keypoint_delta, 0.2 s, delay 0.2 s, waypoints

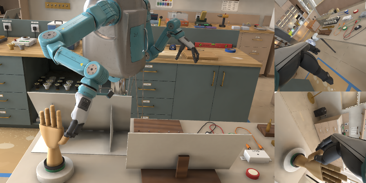R -209 482 750, -51 85 12, 3 15 -99, 13, tips 15 31 124, 24 59 125, 6 59 125. L 319 409 1488, 0 100 0, -92 0 38, 96, tips 15 12 123, 21 -106 124, 4 -106 125. Base. Camera 686, 2 39 92, 100 -5 0

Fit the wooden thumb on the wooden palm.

R501497500500500505500501496t500499500i500501500m500501501 L500500500 B500500500
